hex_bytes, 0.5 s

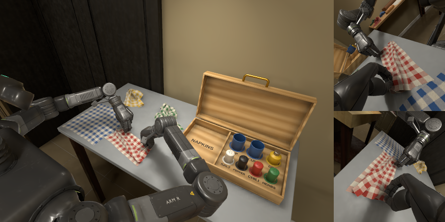R -96 704 624, 0 100 0, -72 0 70, 0, tips 16 41 122, 24 56 125, 6 56 125, -10 43 56, -22 42 51. L -238 705 751, 0 100 0, -72 0 70, 0, tips 16 -53 121, 23 -66 124, 6 -61 123, -10 -42 57, -21 -41 52. Base. Camera 724, -1 62 79, 100 1 0

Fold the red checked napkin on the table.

89C8005AA800800800FFF80080080080080080080080080080080080080080080089E7FE5A6800800800FFF8008008008008008008008008007F47F77ED7FA7EF7F2800800800
